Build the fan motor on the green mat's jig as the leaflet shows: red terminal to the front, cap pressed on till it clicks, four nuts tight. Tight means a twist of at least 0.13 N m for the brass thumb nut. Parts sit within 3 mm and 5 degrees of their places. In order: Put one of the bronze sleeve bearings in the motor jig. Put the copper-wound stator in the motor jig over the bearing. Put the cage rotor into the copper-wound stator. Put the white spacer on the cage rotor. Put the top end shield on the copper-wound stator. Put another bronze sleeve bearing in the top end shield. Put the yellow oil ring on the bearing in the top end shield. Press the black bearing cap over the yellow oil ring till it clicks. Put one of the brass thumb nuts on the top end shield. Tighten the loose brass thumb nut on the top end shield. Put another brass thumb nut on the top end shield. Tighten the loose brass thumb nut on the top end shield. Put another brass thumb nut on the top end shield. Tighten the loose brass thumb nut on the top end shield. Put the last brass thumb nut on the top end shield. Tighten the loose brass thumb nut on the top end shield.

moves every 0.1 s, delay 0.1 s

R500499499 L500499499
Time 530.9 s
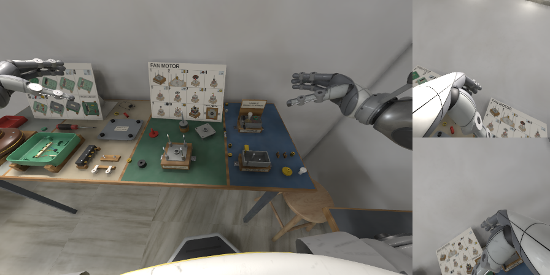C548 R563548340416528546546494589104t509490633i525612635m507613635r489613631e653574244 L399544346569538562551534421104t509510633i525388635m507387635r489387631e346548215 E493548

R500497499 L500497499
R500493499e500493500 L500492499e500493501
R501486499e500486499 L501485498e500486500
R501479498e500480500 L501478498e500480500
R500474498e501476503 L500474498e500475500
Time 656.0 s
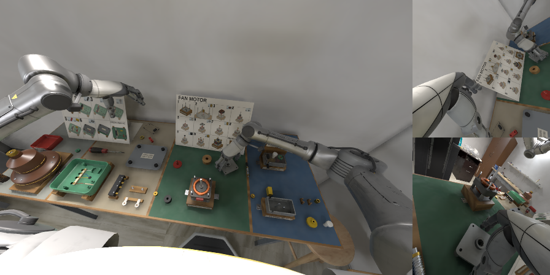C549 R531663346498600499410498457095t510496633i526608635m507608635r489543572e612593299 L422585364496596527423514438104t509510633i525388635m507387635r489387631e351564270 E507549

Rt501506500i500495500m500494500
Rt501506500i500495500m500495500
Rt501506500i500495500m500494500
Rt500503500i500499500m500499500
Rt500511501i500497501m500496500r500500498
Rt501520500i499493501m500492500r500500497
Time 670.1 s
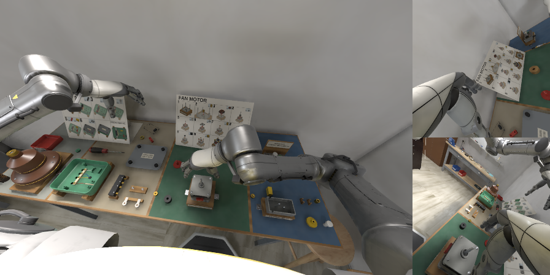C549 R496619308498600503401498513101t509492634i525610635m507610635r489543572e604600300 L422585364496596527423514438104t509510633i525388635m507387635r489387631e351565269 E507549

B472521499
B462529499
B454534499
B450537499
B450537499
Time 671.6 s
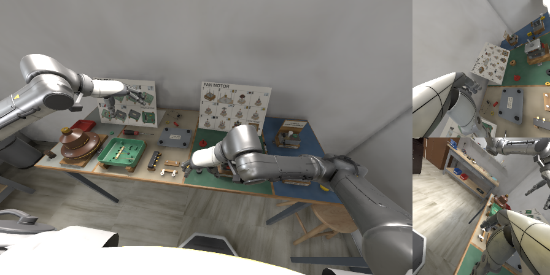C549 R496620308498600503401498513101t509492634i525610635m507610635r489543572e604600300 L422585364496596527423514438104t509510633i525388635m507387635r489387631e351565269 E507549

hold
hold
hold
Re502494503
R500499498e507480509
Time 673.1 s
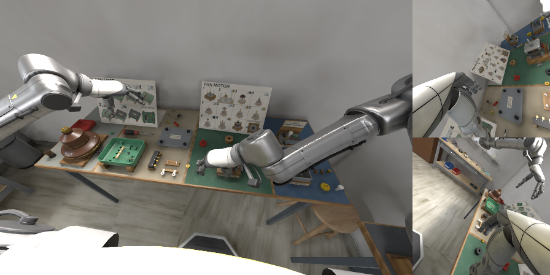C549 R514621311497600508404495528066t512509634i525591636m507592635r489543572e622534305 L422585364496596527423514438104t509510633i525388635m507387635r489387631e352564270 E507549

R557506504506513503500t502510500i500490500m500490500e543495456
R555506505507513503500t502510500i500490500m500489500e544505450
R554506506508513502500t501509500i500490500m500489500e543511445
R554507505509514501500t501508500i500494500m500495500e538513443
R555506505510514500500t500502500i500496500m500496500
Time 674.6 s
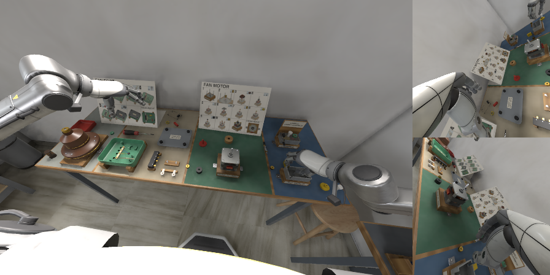C549 R599630323512594531446480582027t515529634i525572635m507572635r489543572e655533238 L422585364496596527423514438104t509510633i525388635m507387635r489387631e351565270 E507549

R554505507499514501500
R554504508497514502500
R555504509495513504500
R554504509494513506500
R554504508493513507500
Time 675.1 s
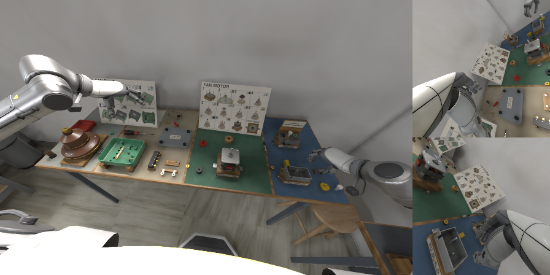C549 R627633328514596523468483593027t515529634i525572635m507572635r489543572e655532233 L421585364496596527423514438104t509510633i525388635m507387635r489387631e351565270 E507549

R552504507494513507500
R552505507495513506500
R554506507495513506500
R553510507495513506500
R548521506496513505500
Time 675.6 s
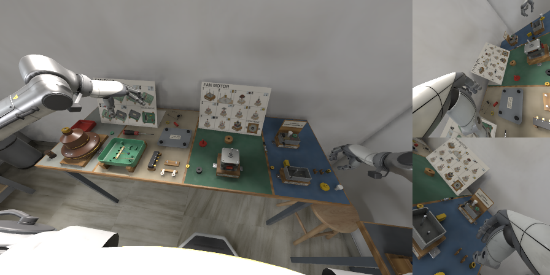C549 R654636332505599509492491599027t515529634i525572635m507572635r489543572e656540232 L421585364496596527423514438104t509510633i525388635m507387635r489387631e351565270 E507549

R537530505498513503500
R522533503499511501500
R510529501500508500500
R502520500500505500500
R499511499500503499500
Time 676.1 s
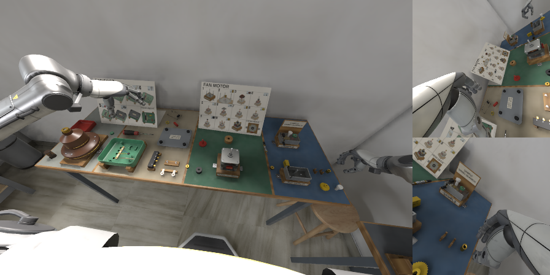C549 R668651334500600505512495599027t515529634i525572635m507572635r489543572e656551237 L421585364496596527423514438104t509510633i525388635m507387635r489387631e350565270 E507549

R499504499
hold
hold
hold
hold
hold
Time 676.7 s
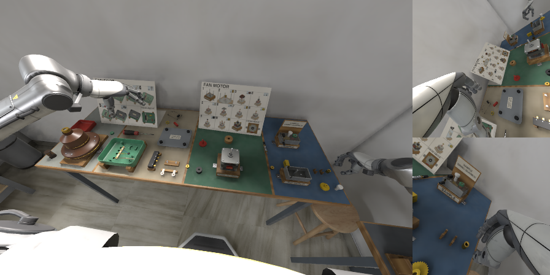C549 R668653334501600505513495599027t515529634i525572635m507572635r489543572e656551238 L421585364496596527423514438104t509510633i525388635m507387635r489387631e351565270 E507549

hold
R498499499
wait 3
R496504502
R492509506501500500500
R489515509
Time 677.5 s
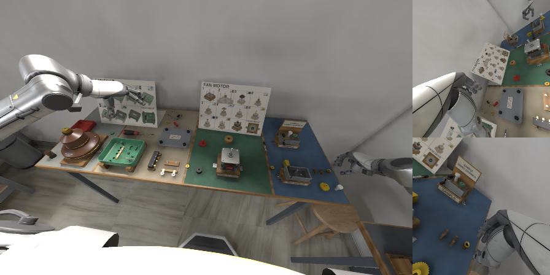C549 R666654335501600505513495599027t515529634i525572635m507572635r489543572e656553239 L421585364496596527423514438104t509510633i525388635m507387635r489387631e351565270 E507549

R489518508
R493519505
R497517501
R499512499
R500507499
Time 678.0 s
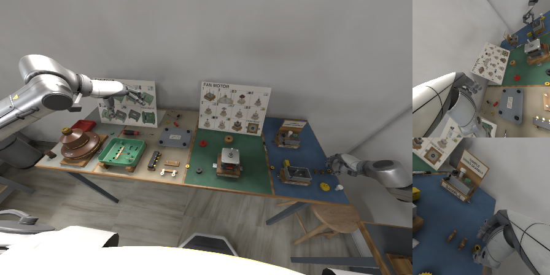C549 R663663337501600506513494599027t515529634i525572635m507572635r489543572e655561242 L421585364496596527423514438104t509510633i525388635m507387635r489387631e351565270 E507549

R499503499
hold
hold
hold
Rt501504500i500498500m500496500
Rt501505500i500496500m500495500
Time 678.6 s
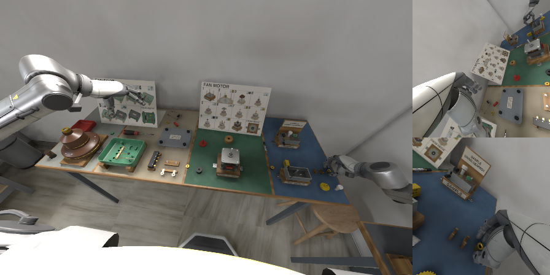C549 R663665338501600506513494599027t515529634i525572635m507572635r489543572e655562242 L421585364496596527423514438104t509510633i525388635m507387635r489387631e351565270 E507549

Rt501505500m500495500
Rt501505500i500496500m500495500
Rt501504500i500496500m500495500
Rt501504500i500496500m500495500
Rt500500499i500496500m500499500
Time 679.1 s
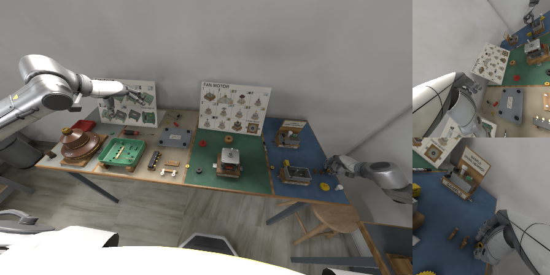C549 R663665338501600506513494599013t516536635i525566635m507564636r489543572e655562242 L421585364496596527423514438104t509510633i525388635m507387635r489387631e351565270 E507549

Ri500496500
Ri500496500
Rt500499500i500495500
Ri500495500
Rt500499501i500495500
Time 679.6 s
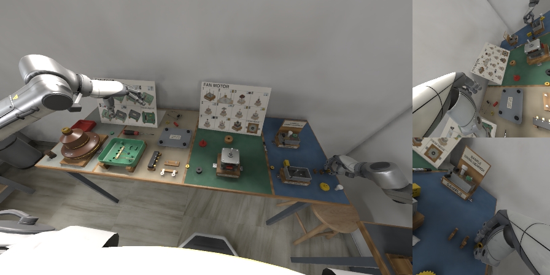C549 R663665338501600506513494599011t516535634i526560636m507564636r489543572e655562242 L421585364496596527423514438104t509510633i525388635m507387635r489387631e351565270 E507549

Rt500503500i500499500m500497499
Rt501507499i499498499m500495499r500501497
Rt501506499r500500497
Rr500500497
Rt500506498i500498499m500495498r500500497
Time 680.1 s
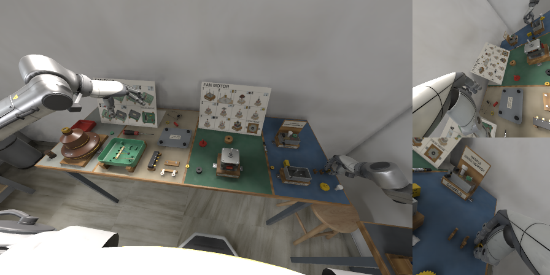C549 R663665338501600506513494599008t516536634i525557635m507563636r489543569e655562242 L421585364496596527423514438104t509510633i525388635m507387635r489387631e351565270 E507549

Rt500507498i500497499r500500497
Rt500507498m499494497r500500497
Rt500507498r500501497
R499500499t500508498
R499501499t500508498r500501498
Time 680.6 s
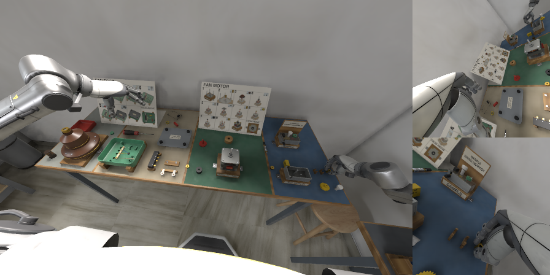C549 R663665338501600506513494599006t516536634i526556635m506562636r489544564e655562242 L421585364496596527423514438104t509510633i525388635m507387635r489387631e351565270 E507549

Rt500508498r500501498
Rt500508498
R499500498t500509497m500494497r500501498
Rt500510497i499498499m500493497
Rt500509497r500501499
R500500499t500509497
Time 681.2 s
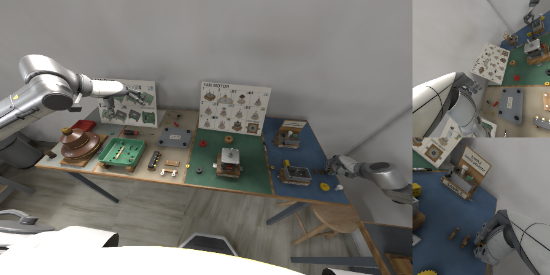C549 R663665337501600506513494599006t516537634i525556635m506562635r489546560e655562242 L421585364496596527423514438104t509510633i525388635m507387635r489387631e351565270 E507549

Rt500509497
Rt500509498
Rt499509498
Rt499509498
R500495499t499509497
R500485499t499509497
R499471499t499509497
R498459499500499500500t499509498
R492454500501498500500t499509498
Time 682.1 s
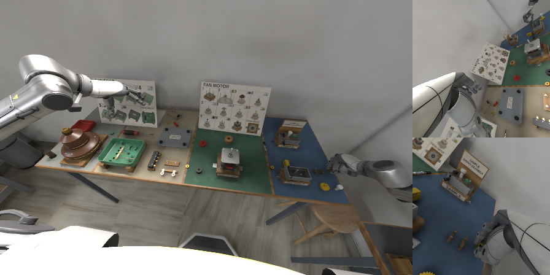C549 R663657337501600506513494599006t516537634i525556635m506562636r489546560e656552242 L421585364495596527423514438104t509510633i525388635m507387635r489387631e350565270 E507549

R481454501502496498500t499509498
R470462501503495497500t499509497
R463473501504495496500t499509497e494463513
R459482501505495495500t499509497e494472515
R454484502506495495500t498509497e496483510
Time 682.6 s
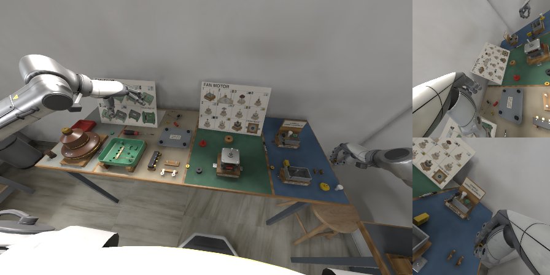C549 R650639338506599512506488599006t516537634i525556635m506562636r489546560e654532245 L421585364495596527423514438104t509510633i525388635m507387635r489387631e351565271 E507549

R448486500507495494500t498509497i500499500m500492497e499496503
R445486500509495493500t498509498e500504504
R445486500510495493500t498509497
R445486502509494496500t498509497i499498499
R445485503506494499500t498509497
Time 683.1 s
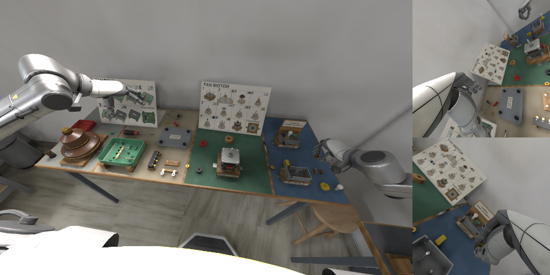C549 R624631340515595527495473596006t516537634i526556635m507562636r489546560e654532248 L421585364496596527423514438104t509510633i525388635m507387635r489387631e351564271 E507549

R445485503503494501500t498509497e496502522
R446485502502493502500t498509497e495500524
R446485503501493502500t498509497e494501527
R446485503501494503500t498509497e493502529
R447485503501494503500t498509497e491502531
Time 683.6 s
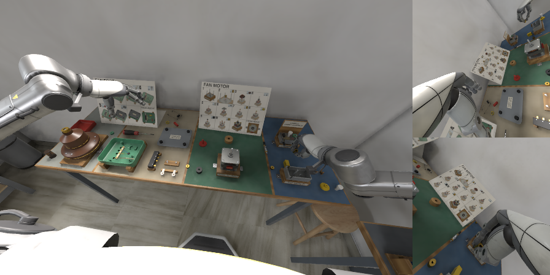C549 R595624342510594533485469594006t516537634i525556635m507562636r489546560e651534260 L422585364496596527423514438104t509510633i525388635m507387635r489387631e351565270 E507549

R447485502500494503500t498509498i500499500e488500534
R447484503497494503500t498509498e486495536
R447484504494494504500t498509497e482491538
R447484504491493504500t498509497e477485539
R447484504489494503500t497509497e471479542
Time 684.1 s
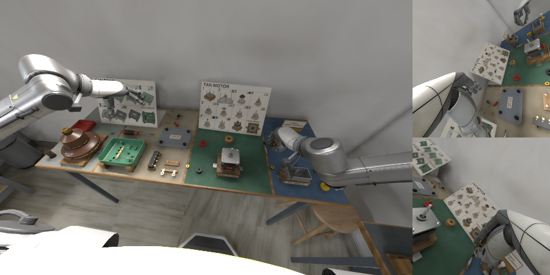C549 R567616344501596528477473593006t516537634i525556635m507562636r489546560e643530278 L422585364496596527423514438104t509510633i525388635m507387635r489387631e351565270 E507549

R446483504489494501500t497509497m500492496e465475544
R446483504489494501500t497509497e460473542
R447488504490494500500t497509497e456476541
R448494504492494499500t497509497m499492496e456483539
R460506502495495499500t497510497e465498532
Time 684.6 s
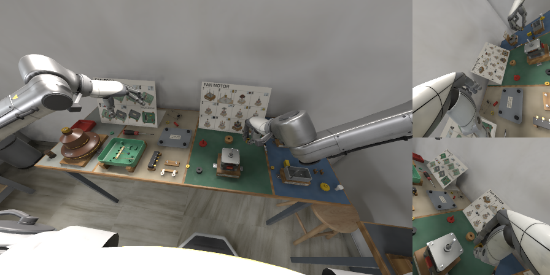C549 R539610346498600509467491594006t516536634i525556635m507562636r489546560e622518300 L422585364496596527423514438104t509510633i525388635m507387635r489387631e351565270 E507549

R477519501498496500500t497510497e478513523
R491521499t497510498e491519514
R499515499t497510498
R501508498t497510497
Rt497510497
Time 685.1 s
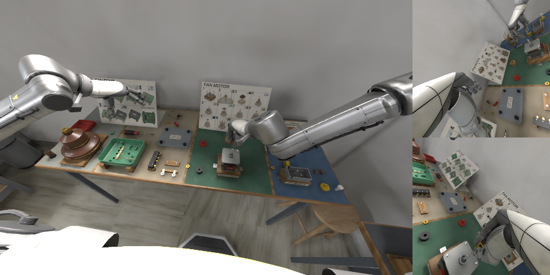C549 R530618346498600505463494593006t516536634i525556635m507562635r489546560e617524307 L422586364496596527423514438104t509510633i525388635m507387635r489387631e351565270 E507549

Rt497510497
Rt497509497
Rt497509497
Rt497510497
R502499499t497510497
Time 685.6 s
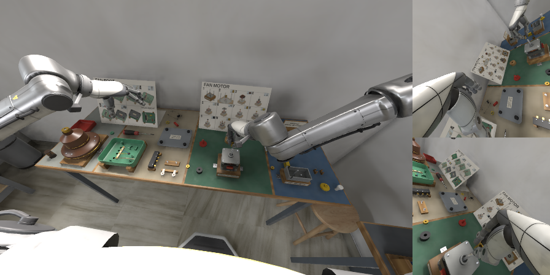C549 R530618346498600506463494593006t516536634i525556635m507562635r489546560e617524307 L422586364496596527423514438104t509510633i525388635m507387635r489387631e351565270 E507549

R503500499t497510497
Rt497510497
Rt497510497
Rt497510497
Rt497510497
Rt497510497
R501499498t496510497
Rt496510497
Rt496510497
Rt496510497
Rt496510497
Rt496510497
Rt496510497
Rt496510497
R500499499t496510497
Rt496510497
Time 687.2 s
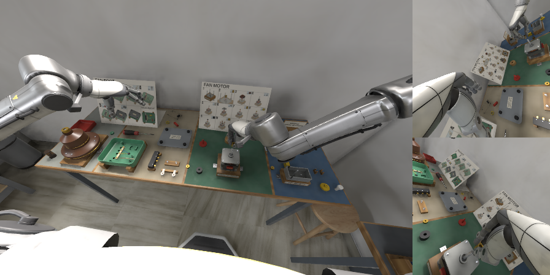C549 R530618346498600505463494593006t516536634i525556635m507562635r489546560e617525306 L422586364496596527423514438104t509510633i525388635m507387635r489387631e351565270 E507549

Rt496510497
Rt496510497
Rt496510497
Rt496510497
R500502497500499500500t496510497
R499507495t496510497
R500508495t496510497
R501506497t496510497
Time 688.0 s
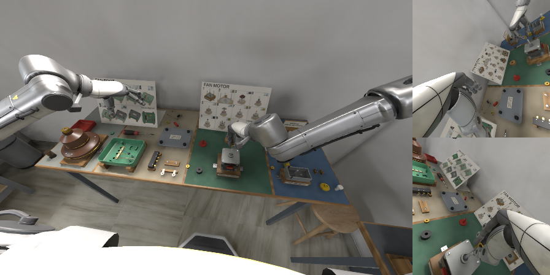C549 R530620345498600505462494592006t516536634i525556635m507562635r489546560e617527307 L422586364496596527423514438104t509510633i525388635m507387635r489387631e351565270 E507549

R501504498t496510497
R501504499t496510497
R501504499t496510497
R501504499t496510497
R501503499t496510497
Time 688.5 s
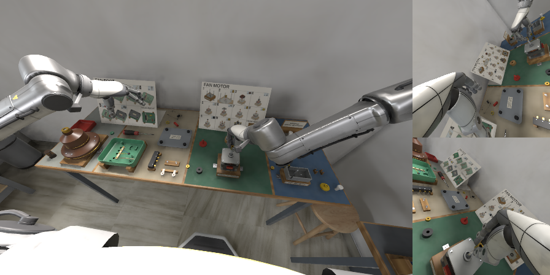C549 R530623345498600505462494592006t516536634i525556635m507562635r489546560e617530308 L422586364496596527423514438104t509510633i525388635m507387635r489387631e351565270 E507549

Rt496510497
Rt496510497
Rt496510497
Rt496510497
Rt496510497
Rt496510497
R501502499t496510497
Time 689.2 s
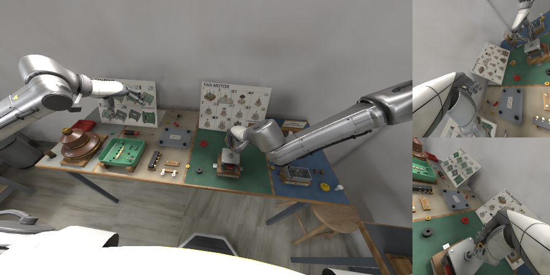C549 R530624345498600505462494592006t516536634i525556635m507562635r489546560e617530308 L422586364496596527423514438104t509510633i525388635m507387635r489387631e351565270 E507549

R501507499t496510497
R500513499t496510497
R500517499t496510497e497513505
R501517499t496510497
R501513499500500500500t496510497
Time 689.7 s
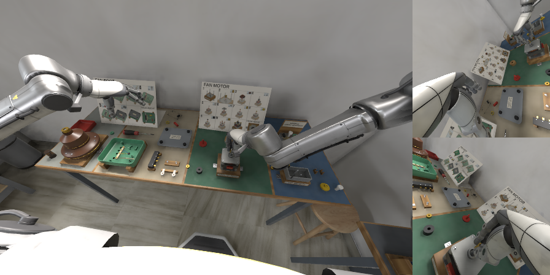C549 R530630345498600505462494592006t516536634i525556635m507562635r489546560e617535309 L422585364496596527423514438104t509510633i525388635m507387635r489387631e351565270 E507549

R501509498t496510497
R501506498t496510497
R501504499t496510497
R501503499t496510497
R501503499t496510497
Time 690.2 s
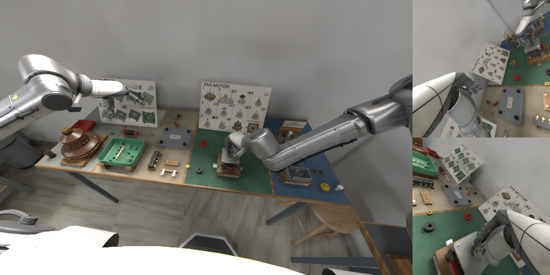C549 R530634345498600505462494592006t516536634i525556635m507562635r489546560e617539310 L422585364496596527423514438104t509510633i525388635m507387635r489387631e351565270 E507549

R501503499t496510497
R500502499t496510497
R500502499t496510497
R501501499t496510497
Rt496510497
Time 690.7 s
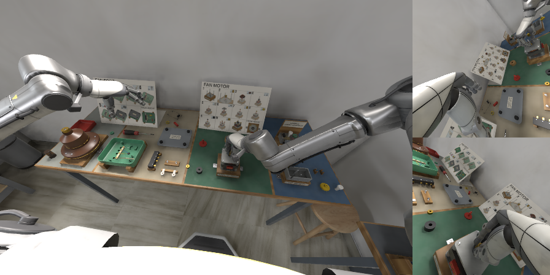C549 R530635345498600505462494592006t516536634i525556635m507562635r489546560e616540310 L422585364496596527423514438104t509510633i525388635m507387635r489387631e351565270 E507549

R501500499t496510497
Rt496510497
Rt496510497
Rt496510497
Rt496509498m499493497
Rt498504499i500499500m500497499
Rt500500499i500501500m501500500
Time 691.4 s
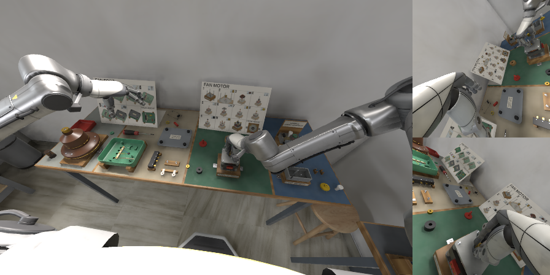C549 R530635345498600505462494592007t516536634i525556635m506562635r489546560e617541310 L422585364496596527423514438104t509510633i525388635m507387635r489387631e351565270 E507549

Rt500499500m500501500
hold
Rt500499500i500502500m500501500
Rt500499500i500503500m500502500
Rt499495499i500507500m500506499r500499502
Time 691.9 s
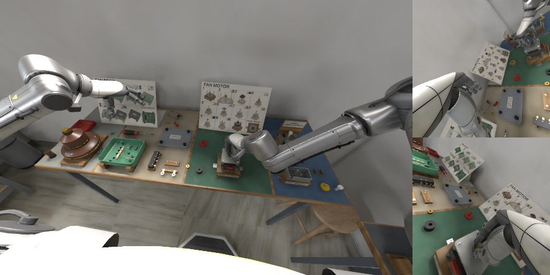C549 R530635345498600505462494592011t516533634i525558635m507563636r489546560e617541310 L422585364496596527423514438104t509510633i525388635m507387635r489387631e351565270 E507549

Rt499494499i500511500m500508499r500498505
Rt499496500i500510500m500505500r500499506
Rt500500501r500499506
Rt500502500r500499505
Rr500499504
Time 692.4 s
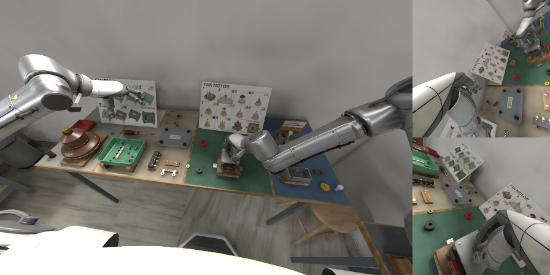C549 R530635345498600505462494592025t515529634i525570635m507571635r489544568e617541310 L422585364496596527423514438104t509510633i525388635m507387635r489387631e351565270 E507549

Rt500501500
hold
hold
R501494499
R501488499
R500478499e500480498
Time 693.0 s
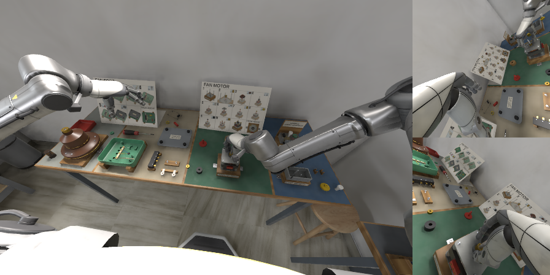C549 R530634345498600505462494592024t515530634i525570635m507571635r489544571e617539309 L422585364496596527423514438104t509510633i525388635m507387635r489387631e351565270 E507549

R500469498e500471496
R501467498e499468495
R501471499e501474494
R501482499e498484497
R501492499e499493499
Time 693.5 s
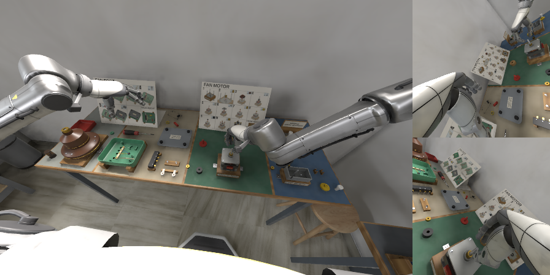C549 R530620345498600505462494592024t515530634i525570635m507571635r489544571e617526307 L422585364496596527423514438104t509510633i525388635m507387635r489387631e351565270 E507549

hold
hold
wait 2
Li499500500m500503500
Li497500500m499521497r499514501
Li494500500m499551481r499542493
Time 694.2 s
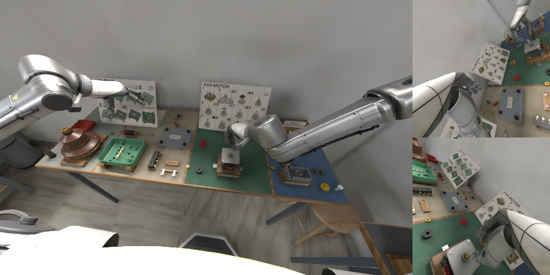C549 R530619345498600505462494592024t515530634i525570635m507571635r489544571e617526307 L422586364496596527423514438104t509510633i524387635m506390635r489387631e351565270 E507549

Li493500500m500557455r500564464
Lm501537452r501549446
Lm501513468r502522456
Lr501504480
Lr501501493
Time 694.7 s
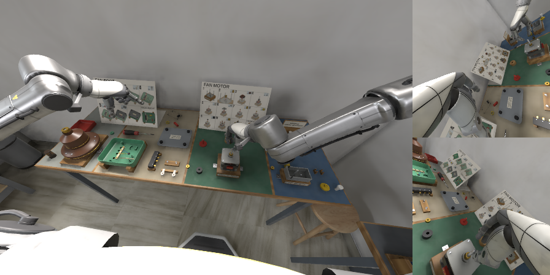C549 R530619345498600505462494592024t515530634i525570635m507571635r489544571e617526307 L422586364496596527423514438073t509510633i517389635m506453582r489457578e351565270 E507549

R501499499 Lm500500499r500500495
R503493499501499500500
R506484498502499500500
R518479497505498499500
R532480495509497499500
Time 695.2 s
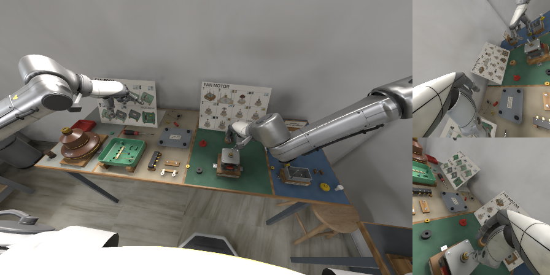C549 R531615344498600507461493592024t515530634i525570635m507571635r489544571e621523303 L422586364496596527423514438073t509510633i517389635m506453580r489457572e351565270 E507549

R544483493513497500500e542503458
R550485492515497500500
R552485493513496499500
R552485494510496497500
R552484495506497496500e527491443
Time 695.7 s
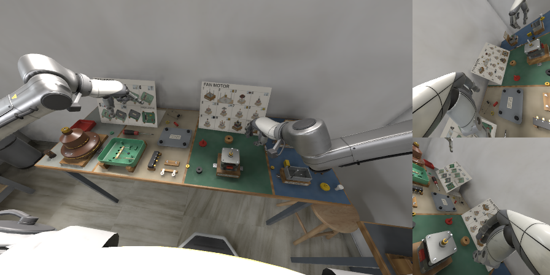C549 R554606343499596529455473585024t515530634i525570635m507571635r489544571e642524276 L421585364496596527422514438073t509510633i517389635m506453580r489457572e351564270 E507549

R551484495502497495500e520484445
R551483496500497494500e514483447
R551483496499497494500e510486450
R551483496497498495500e507488453
R551483497494498495500e504489458
